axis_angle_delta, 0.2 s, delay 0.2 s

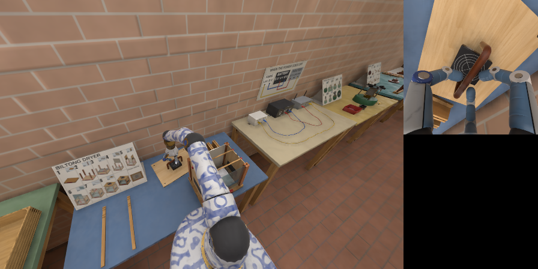R 672 4 786, 1 -1 -100, 99 17 1, 32, tips 0 -24 132, 21 12 133, -21 12 132. Base. Camera 14 112 1616, 66 -35 -67, -47 -88 0

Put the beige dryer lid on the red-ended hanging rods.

position: 0.1 0.0 -0.6; rotation: -0.05 -1.00 -0.06 0.1; gripper: 1.8; thumb: 0.0 0.7 0.0; index: -0.7 -0.4 0.0; middle: 0.6 -0.4 0.0
base: 0.0 0.0 0.0
